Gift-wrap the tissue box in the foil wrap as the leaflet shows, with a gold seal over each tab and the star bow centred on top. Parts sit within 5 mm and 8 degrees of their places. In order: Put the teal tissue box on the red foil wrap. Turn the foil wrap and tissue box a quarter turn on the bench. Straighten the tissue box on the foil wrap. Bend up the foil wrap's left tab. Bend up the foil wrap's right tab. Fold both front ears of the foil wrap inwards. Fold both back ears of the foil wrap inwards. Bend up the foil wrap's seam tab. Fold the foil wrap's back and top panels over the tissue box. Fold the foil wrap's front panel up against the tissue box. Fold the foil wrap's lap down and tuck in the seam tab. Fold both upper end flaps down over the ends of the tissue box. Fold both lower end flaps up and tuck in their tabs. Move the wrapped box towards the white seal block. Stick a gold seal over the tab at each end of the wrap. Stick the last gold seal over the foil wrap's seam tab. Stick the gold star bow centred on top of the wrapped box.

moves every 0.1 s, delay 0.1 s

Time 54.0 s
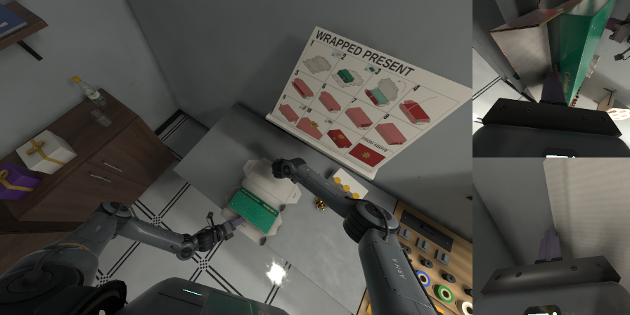C568 R558722326527588539450548428000e582619248 L501722253574556537550417526000e393639251

hold
hold
hold
hold
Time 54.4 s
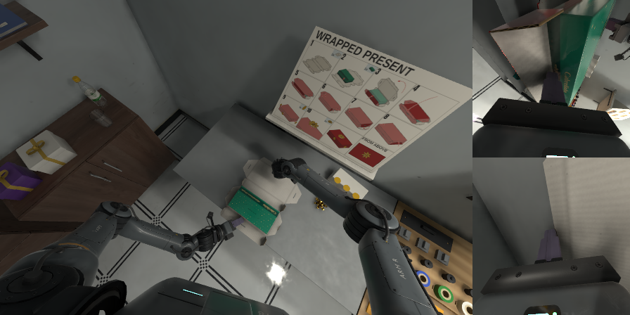C568 R558722326527588539450548428000e582619248 L501722253574556537550417526000e393639251

hold
hold
hold
hold
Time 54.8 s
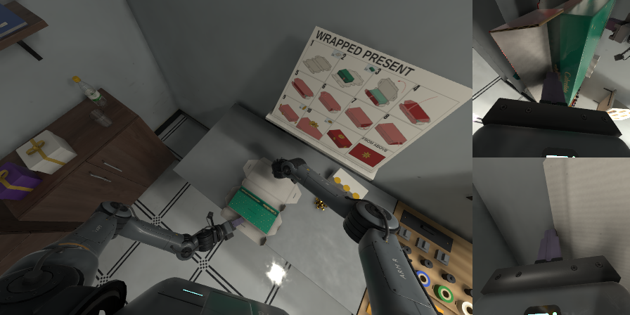C568 R558722326527588539450548428000e582619248 L501722253574556537550417526000e393639251

R498502496
R498503495
R497503496
R499504497
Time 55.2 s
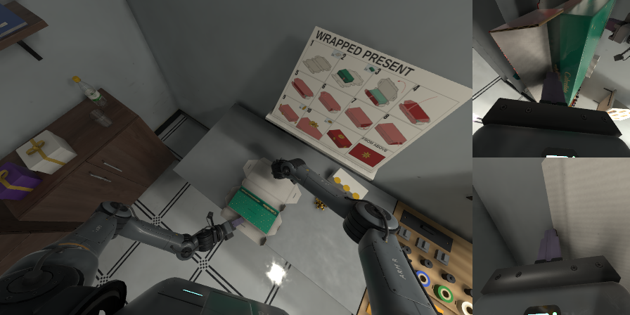C568 R557722325527588539450548428000e582619248 L501722253574556537550417525000e393639251

R499505498
R500506498
R500506498
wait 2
R499498498
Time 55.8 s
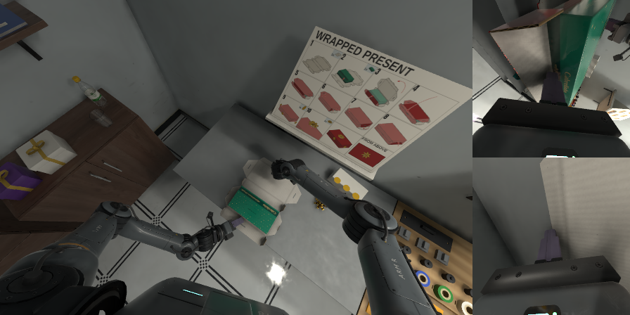C568 R557722325527588539450548428000e581619248 L501722253574556537550417525000e393639251

R498491498
R494486502
R491485510
R487490519
